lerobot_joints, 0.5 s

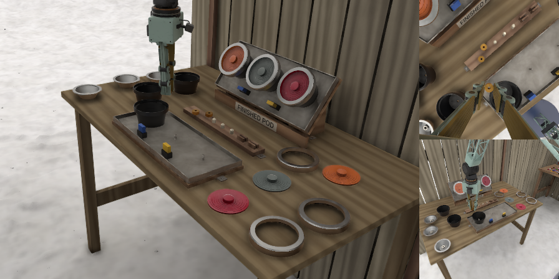R joints -6 53 96 0 30 -125, 857 85 126, 2 0 -100, -75 -66 -2, 25. Torso joints 259. Base. Camera 106 -1147 679, 54 70 -46, 81 -59 5
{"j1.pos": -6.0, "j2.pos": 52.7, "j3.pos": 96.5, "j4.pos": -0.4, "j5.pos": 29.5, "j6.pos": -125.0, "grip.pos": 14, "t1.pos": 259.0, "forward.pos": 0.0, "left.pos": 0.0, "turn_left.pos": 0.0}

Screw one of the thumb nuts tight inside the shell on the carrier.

{"j1.pos": -5.5, "j2.pos": 50.4, "j3.pos": 105.7, "j4.pos": -0.4, "j5.pos": 24.0, "j6.pos": -138.7, "grip.pos": 10, "t1.pos": 258.9, "forward.pos": 0.0, "left.pos": 0.0, "turn_left.pos": 0.0}
